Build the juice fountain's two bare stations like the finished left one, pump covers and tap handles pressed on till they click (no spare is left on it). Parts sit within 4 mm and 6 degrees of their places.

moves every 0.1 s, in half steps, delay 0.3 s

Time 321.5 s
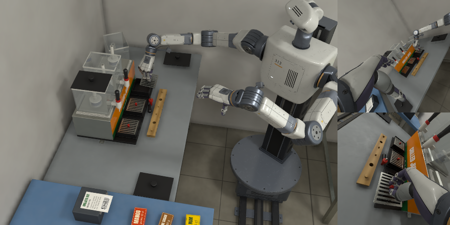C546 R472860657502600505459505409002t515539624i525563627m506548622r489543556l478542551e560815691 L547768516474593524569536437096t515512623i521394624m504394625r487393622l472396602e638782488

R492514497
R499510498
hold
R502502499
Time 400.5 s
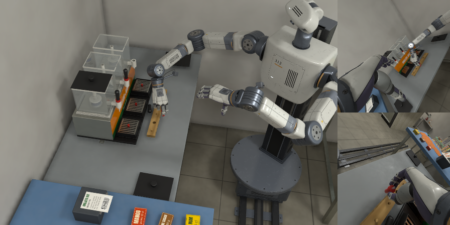C546 R497864593500600501524501403017t515529624i523561625m507561625r490543556l478542550e542808676 L547768516474593524569536437096t515512623i521394624m504394625r487393622l472396602e638782488

R535510444498492501500
R521506466
R510504484499498498500
R503500496500498500500
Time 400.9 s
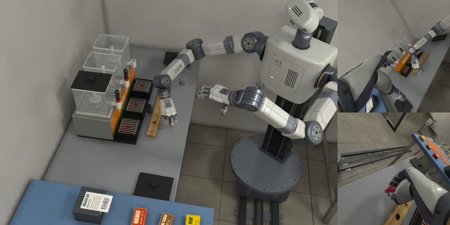C546 R507866577500600501532501405017t515529624i523561625m507561625r490543556l478542550e540816667 L547768516474593524569536437096t515512623i521394624m504394625r487393622l472396602e638782488

hold
hold
hold
hold
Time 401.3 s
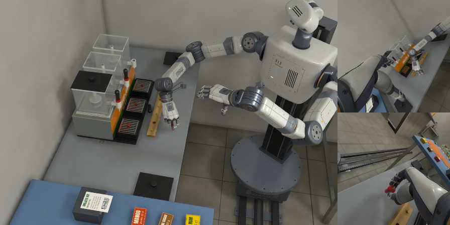C546 R509867574501600500534500406017t515529624i523561625m507561625r490543556l478542550e540819664 L547768516474593524569536437096t515512623i521394624m504394625r487393622l472396602e638782488

R500512500
R498520501499500498500
R500524500
R500518500
R500512500
R500508500
